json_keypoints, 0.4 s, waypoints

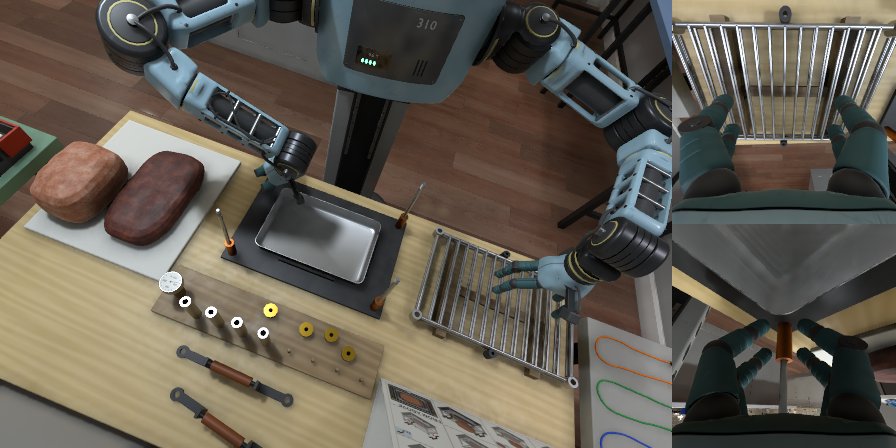R 235 -214 50, -38 -27 -89, 62 -79 -3, 28, tips 19 -22 131, 19 22 131, -19 23 131, -19 -22 131. L 476 353 149, 0 0 -100, -25 -97 0, 106, tips 19 61 131, 19 -61 131, -19 -61 131, -19 61 131. Base. Camera 741 -85 744, -50 5 -87, -13 98 13
{"right": {"points": [280.1, -182.4, 156.6, 219.8, -195.7, 51.0, 249.3, -233.3, 49.7], "thumb": [18.6, -22.2, 131.3], "index": [18.6, 21.8, 131.2], "middle": [-18.6, 22.7, 131.0], "ring": [-18.6, -22.3, 130.7]}, "left": {"points": [475.9, 353.1, 268.6, 460.4, 292.2, 148.6, 491.4, 414.0, 148.6], "thumb": [18.5, 61.2, 131.3], "index": [18.6, -60.7, 131.3], "middle": [-18.6, -60.9, 131.1], "ring": [-18.6, 60.9, 131.0]}, "base": [0.0, 0.0, 0.000]}

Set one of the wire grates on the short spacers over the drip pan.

{"right": {"points": [293.2, -174.8, 173.0, 232.6, -188.2, 67.5, 262.6, -226.6, 66.4], "thumb": [18.6, -22.5, 131.4], "index": [18.6, 22.4, 131.4], "middle": [-18.6, 22.8, 131.3], "ring": [-18.6, -22.4, 131.0]}, "left": {"points": [470.3, 354.1, 245.9, 454.9, 293.2, 125.9, 485.9, 415.1, 126.0], "thumb": [18.5, 61.1, 131.3], "index": [18.6, -61.3, 131.5], "middle": [-18.6, -60.9, 131.3], "ring": [-18.6, 61.1, 131.2]}, "base": [0.0, 0.1, 0.000]}
